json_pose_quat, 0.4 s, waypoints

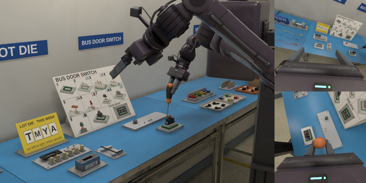R 403 -261 1065, 24 47 -85, 89 -46 0, 32. L 255 462 1328, 73 -22 -64, -16 -97 16, 110. Base. Camera -199 1287 1510, 44 -86 -26, -89 -46 0
{"right": {"position": [0.403, -0.261, 1.065], "rotation": [0.144, -0.821, -0.499, -0.237], "gripper": 0.032}, "left": {"position": [0.255, 0.462, 1.328], "rotation": [0.106, 0.905, -0.040, 0.410], "gripper": 0.110}, "base": [0.000, 0.000, 0.000]}

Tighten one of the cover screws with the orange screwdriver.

{"right": {"position": [0.406, -0.256, 1.064], "rotation": [0.075, -0.846, -0.513, -0.122], "gripper": 0.030}}
